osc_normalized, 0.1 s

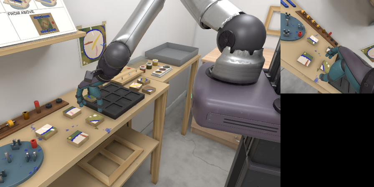R 506 44 983, 0 0 -100, 98 -18 0, 65, tips 15 7 124, 24 86 126, 6 87 125, -10 40 66, -21 39 60. Base. Camera 153 585 1385, 25 -84 -49, -95 -30 2

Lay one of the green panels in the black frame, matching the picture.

[0.042, 0.090, -0.082, -0.012, -0.007, -0.019, -0.35, 0.000, 0.000, 0.000, 0.000, 0.000, 0.000, 0.000, 0.000, 0.000, 0.000, 0.000, 0.000, 0.000, 0.000, 0.000, 0.000, 0.000, 0.000]
